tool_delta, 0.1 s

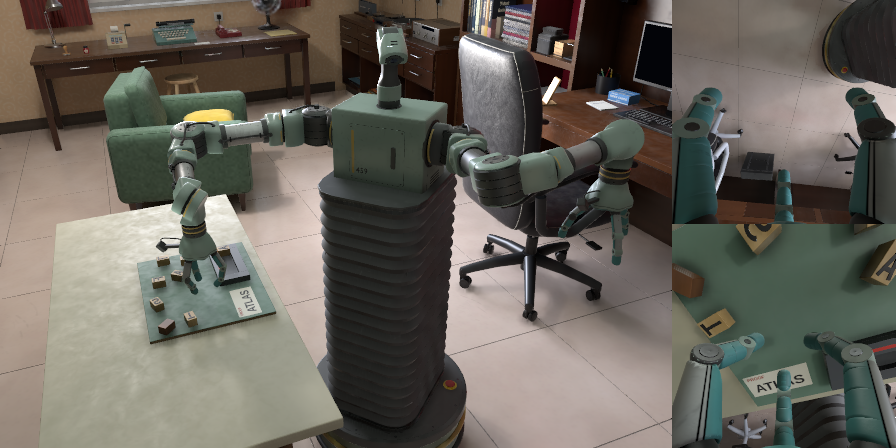R -375 859 1319, 1 100 0, 46 -1 89, 52, tips 0 -34 147, 30 17 147, -30 17 147. L 579 677 1174, 0 100 0, -88 0 48, 142, tips 0 82 147, 71 -41 147, -71 -41 147. Base. Camera 927, -1 47 88, 100 3 0

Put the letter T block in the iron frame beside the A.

R472436503501500456500i500500500m500500500 L500500500 B500500500
